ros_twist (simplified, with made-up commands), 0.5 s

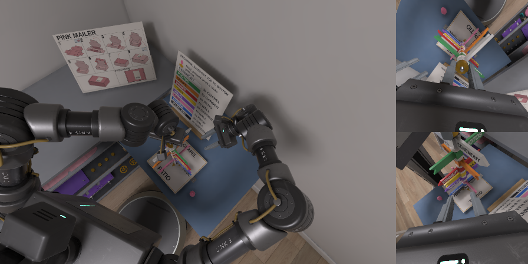R 512 -190 247, -43 56 -71, 79 61 0, 39. L 435 -77 303, 0 0 -100, -13 99 0, 28. Base. Camera 264 -250 961, 36 14 -92, 40 -91 2

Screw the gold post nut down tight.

right_twist: {linear: {x: 0.000, y: 0.000, z: 0.000}, angular: {x: 0.00, y: 0.00, z: 0.00}}
right_gripper: {position: 0.039}
left_twist: {linear: {x: 0.000, y: 0.000, z: 0.002}, angular: {x: 0.00, y: 0.00, z: 0.00}}
left_gripper: {position: 0.041}
cmd_vel: {linear: {x: 0.000, y: 0.000}, angular: {z: 0.000}}
